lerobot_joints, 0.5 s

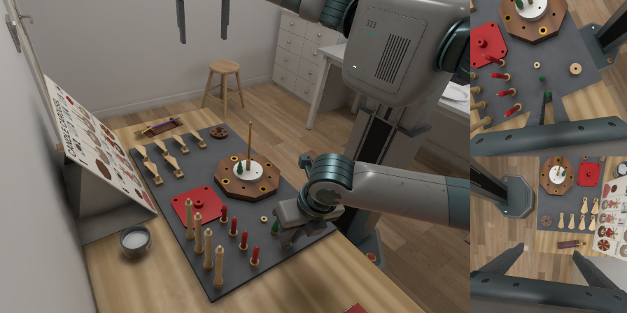R joints 107 60 -83 109 -74 107 -34, 525 -359 344, 0 0 -100, 100 -6 0, 128. L joints 76 47 -88 99 -89 75 -55, 598 223 51, -6 -25 -97, -97 25 0, 17. Torso joints 754. Base. Camera 952 495 622, -44 -65 -62, -85 52 6
{"right_j1.pos": 107.2, "right_j2.pos": 59.7, "right_j3.pos": -82.9, "right_j4.pos": 109.3, "right_j5.pos": -73.9, "right_j6.pos": 107.4, "right_j7.pos": -33.8, "right_grip.pos": 100, "left_j1.pos": 76.5, "left_j2.pos": 47.0, "left_j3.pos": -87.9, "left_j4.pos": 98.6, "left_j5.pos": -88.6, "left_j6.pos": 74.7, "left_j7.pos": -54.7, "left_grip.pos": 13, "t1.pos": 753.6, "forward.pos": 0.0, "left.pos": 0.0, "turn_left.pos": 0.0}

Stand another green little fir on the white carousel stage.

{"right_j1.pos": 107.4, "right_j2.pos": 59.7, "right_j3.pos": -82.8, "right_j4.pos": 109.1, "right_j5.pos": -73.7, "right_j6.pos": 107.6, "right_j7.pos": -33.9, "right_grip.pos": 100, "left_j1.pos": 83.0, "left_j2.pos": 46.3, "left_j3.pos": -87.4, "left_j4.pos": 107.3, "left_j5.pos": -87.3, "left_j6.pos": 76.8, "left_j7.pos": -33.1, "left_grip.pos": 0, "t1.pos": 751.3, "forward.pos": 0.0, "left.pos": 0.0, "turn_left.pos": 0.0}
